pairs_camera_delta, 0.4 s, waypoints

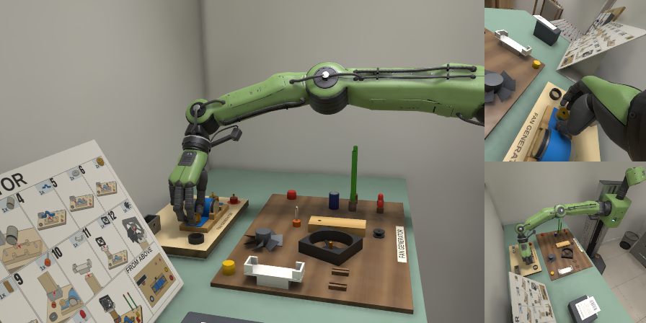R -105 115 984, 5 97 25, -38 25 -89, 32, tips 15 23 124, 24 71 126, 6 70 125, -10 40 65. Base. Camera 428, -3 -96 -27

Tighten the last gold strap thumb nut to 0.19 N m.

position x=+2 y=+0 z=+0 rotation rx=+1.4 ry=-31.7 rz=+7.5 grip=+1 thumb thumb_x=+0 thumb_y=+0 thumb_z=+0 index index_x=+0 index_y=+0 index_z=+0 middle middle_x=+0 middle_y=-1 middle_z=+0 ring ring_x=+0 ring_y=+0 ring_z=+0 | base forward=+0 left=+0 turn_left=+0.0
